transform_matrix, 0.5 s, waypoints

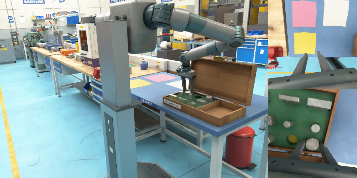R 412 -98 58, 15 1 -99, 0 100 1, 60. L 360 440 368, 0 0 -100, 15 -99 0, 41. Base. Camera -699 -1171 566, 50 81 -30, 84 -53 -5
right matrix: -0.989 -0.001 0.148 0.412 0.000 1.000 0.008 -0.098 -0.148 0.008 -0.989 0.058; gripper: 0.060
left matrix: 0.989 0.148 -0.004 0.360 0.148 -0.989 0.001 0.440 -0.004 -0.001 -1.000 0.368; gripper: 0.041
base: 0.000 0.000 0.000

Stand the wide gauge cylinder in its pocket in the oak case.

right matrix: -0.989 -0.001 0.148 0.413 0.000 1.000 0.007 -0.097 -0.148 0.007 -0.989 0.058; gripper: 0.061
